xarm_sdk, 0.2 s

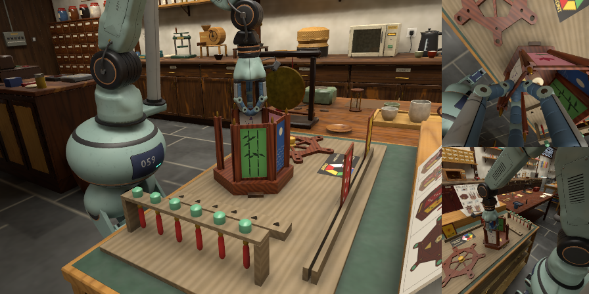R 391 103 989, 0 1 -100, 51 -86 -1, 1, tips 0 -11 147, 6 5 146, -6 5 146. Base. Camera 802 -658 1212, -53 77 -36, 84 54 -6
arm.set_servo_cartesian([390.5, 103.2, 989.3, -179.2, -0.2, 30.4])
arm.set_gripper_position(6)
arm.move_thumb(0.0, -10.7, 146.7)
arm.move_index(6.1, 4.6, 146.0)
arm.move_middle(-5.6, 4.6, 146.3)
base.move(0.0, 0.0, 0.0)

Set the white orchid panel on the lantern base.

arm.set_servo_cartesian([390.5, 103.2, 991.3, -179.2, -0.2, 30.4])
arm.set_gripper_position(14)
arm.move_thumb(0.0, -12.7, 146.7)
arm.move_index(8.1, 5.6, 146.0)
arm.move_middle(-7.6, 5.6, 146.3)
